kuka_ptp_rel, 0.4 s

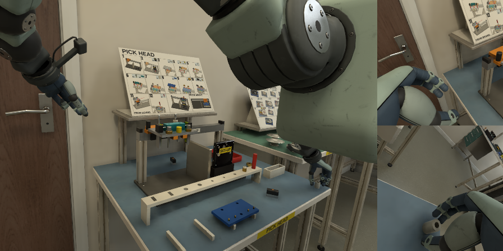R joints 100 37 9 116 54 14 99, 237 -439 23, -1 0 -100, -49 -87 0, 30, tips 12 18 105, 20 60 105, 5 60 105, -8 34 55. L joints 164 48 -26 103 -20 -29 -24, 477 374 313, -1 -57 -82, -100 0 1, 30, tips 12 -18 104, 20 -61 105, 6 -61 105, -9 -34 55. Torso joints 780. Base. Camera -100 472 401, 79 -58 -21, -58 -81 5

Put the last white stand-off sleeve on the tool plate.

R: GRIP(12.2)
R: SET_thumb({thumb_x 0.0, thumb_y 7.2, thumb_z 0.0})
R: SET_index({index_x 0.0, index_y -9.7, index_z 0.0})
R: SET_middle({middle_x 0.0, middle_y -7.3, middle_z 0.0})
L: GRIP(30.5)
